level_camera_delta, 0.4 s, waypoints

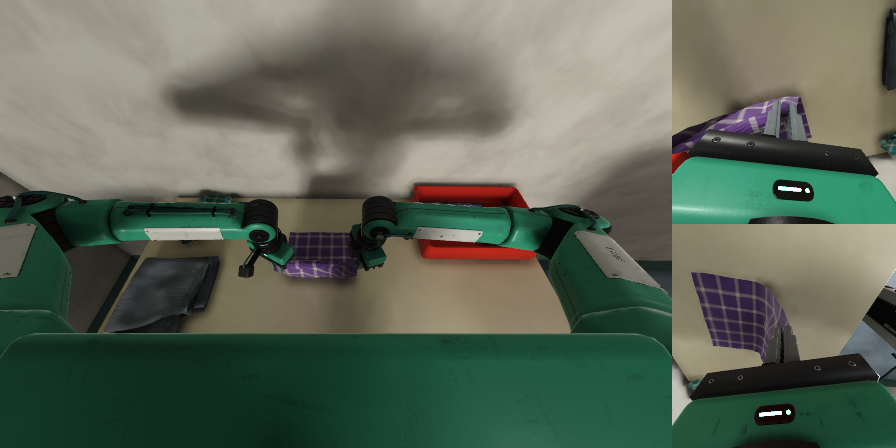R 67 592 282, -11 99 -3, 32 0 -95, 2. L -165 600 276, -2 100 -5, -87 0 49, 10. Base. Head 0 54. Camera 816, 0 82 58, 100 0 0

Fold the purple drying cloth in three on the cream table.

R500540450500492500498 L500540450500499500495 B500501500 E499500
